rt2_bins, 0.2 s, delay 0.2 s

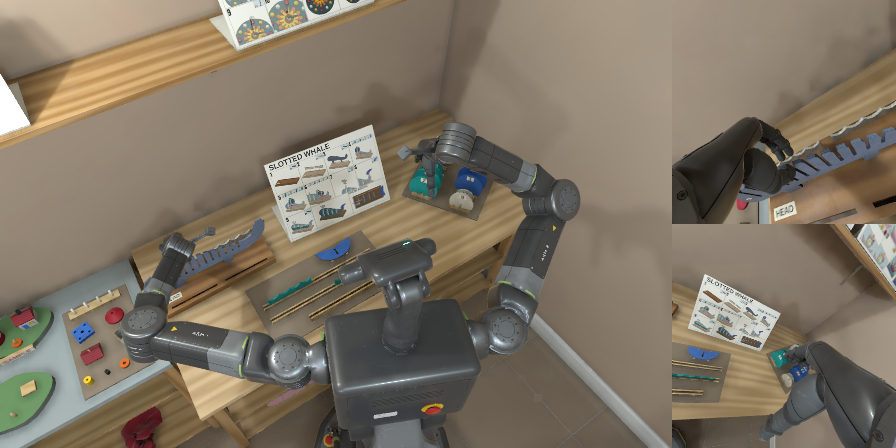R 408 -156 516, 0 0 -100, 100 0 0, 96, tips 15 -12 123, 21 106 124, 4 106 125, -13 107 122, -28 104 102. L 531 556 157, 9 3 -100, -87 -49 -9, 13, tips 15 -31 124, 24 -60 126, 6 -60 126, -10 -42 57, -22 -42 52. Base. Camera -367 140 1360, 62 -5 -79, -14 -99 -4

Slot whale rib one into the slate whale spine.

0 128 128 128 128 128 128 0 128 128 128 128 128 128 128 128 128 128 128 128 128 128 128 132 99 135 120 125 116 204 128 127 128 128 128 128 128 128 128 128 128 129 129 129 131 128 128 128
